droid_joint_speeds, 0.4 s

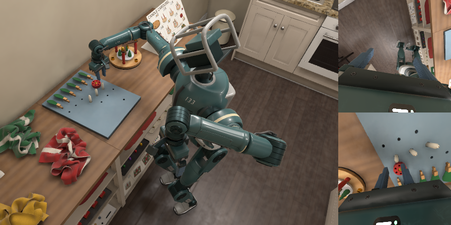R joints 40 88 -41 101 -92 90 -106, 373 -491 119, -1 0 -100, 87 49 -1, 34. L joints -5 133 38 98 -41 106 -147, 333 303 449, 0 0 -100, 0 -100 0, 110. Torso joints 426. Base. Camera 581 668 1232, -32 -54 -78, -90 43 8

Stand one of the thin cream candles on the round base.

[-0.04, -0.07, -0.03, 0.00, -0.07, -0.06, 0.03, 0.69, 0.00, 0.00, 0.00, 0.00, 0.00, 0.00, 0.00, 0.00, 0.000, 0.000, 0.000, 0.000]
